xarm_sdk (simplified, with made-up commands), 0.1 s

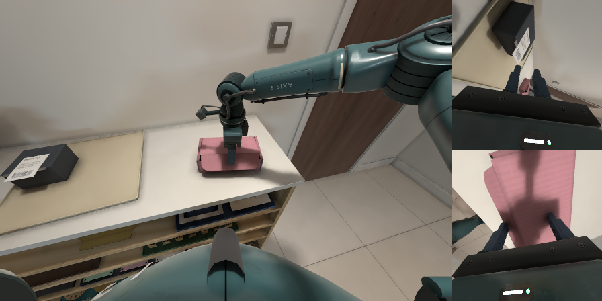R 487 -16 81, 9 0 -100, 100 2 9, 82. L 315 618 145, 81 -43 -40, 35 -19 92, 26. Base. Head 0 43. Camera 113 0 432, 73 0 -68, 0 -100 0
right.set_servo_cartesian([487.4, -16.3, 81.1, 175.0, 0.1, 91.4])
right.set_gripper_position(630)
left.set_servo_cartesian([315.2, 617.9, 144.7, 113.4, -0.3, 62.2])
left.set_gripper_position(203)
base.move(0.0, 0.0, 0.0)
head.move(0.0, 43.0)

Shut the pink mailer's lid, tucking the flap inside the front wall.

right.set_servo_cartesian([490.4, -16.2, 102.1, 175.0, 0.1, 91.4])
right.set_gripper_position(460)
left.set_servo_cartesian([315.0, 617.6, 144.8, 113.6, -0.3, 62.2])
head.move(0.1, 43.0)
